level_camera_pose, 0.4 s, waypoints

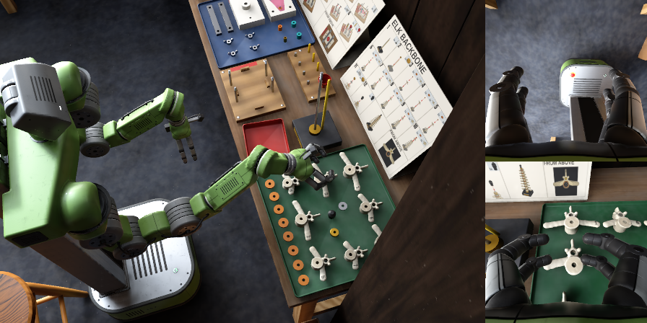R 168 1304 665, 77 60 22, 27 0 -96, 45, tips 18 -31 131, 18 30 130, -18 30 130, -18 -30 131. L -315 1481 877, 0 100 0, 28 0 -96, 126, tips 18 74 147, 18 -74 147, -18 -74 147, -18 74 147. Base. Camera 2196, -6 88 47, 100 7 0
R542826416577560522527500404045t500500500i500500500m500500500r500500500 L421870469500600500528500404126t500500500i500500500m500500500r500500500 B500500500

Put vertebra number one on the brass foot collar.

R563826419577560522527500404045r500501500
